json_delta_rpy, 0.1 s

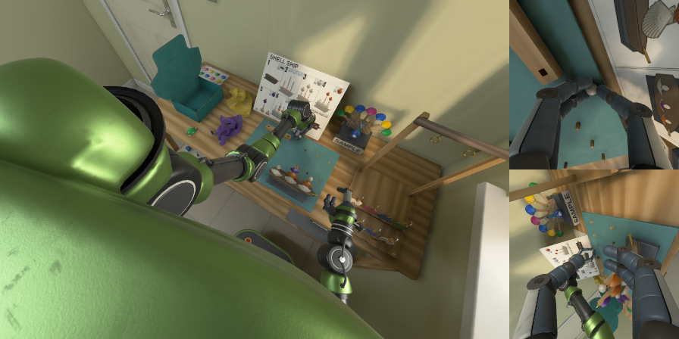R 426 -98 960, 77 27 -57, -62 13 -77, 27, tips 0 -23 145, 12 21 146, -12 22 147. L 719 156 806, 0 0 -100, 87 -49 0, 7, tips 0 11 144, 12 -11 146, -12 -14 147. Base. Camera 85 34 1605, 37 24 -90, 55 -84 0

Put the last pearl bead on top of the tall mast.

{"left": {"position": {"x": -2.2, "y": -0.2, "z": 10.0}, "grip": 0.00}}
